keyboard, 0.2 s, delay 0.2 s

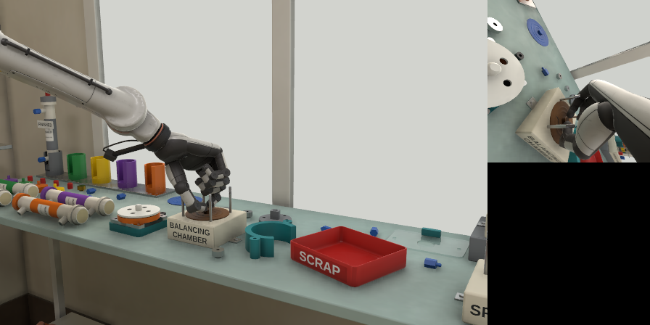R -78 315 1066, 42 88 -22, 53 -5 85, 1, tips 24 49 154, 26 80 156, 9 61 101, -14 57 90, -30 56 81. Camera 375, 0 19 98, 100 1 0

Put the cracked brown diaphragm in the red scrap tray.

> r20 x1 thumb -1 2 0 index 0 -1 0 middle 0 0 -3 ring 0 0 -3 little -1 1 -3
